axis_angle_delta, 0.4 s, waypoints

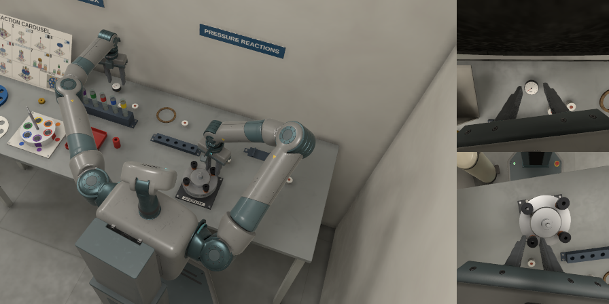R 439 -25 112, 0 0 -100, 14 99 0, 36. L 682 633 63, 0 0 -100, 29 -96 0, 57. Base. Camera -406 -425 1623, 52 21 -83, 46 -89 6

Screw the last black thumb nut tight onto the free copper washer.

right position: 0.1 -0.1 -0.1; rotation: 0.00 0.00 1.00 63.6
left position: 0.0 0.0 0.0
base: 0.0 0.0 0.0
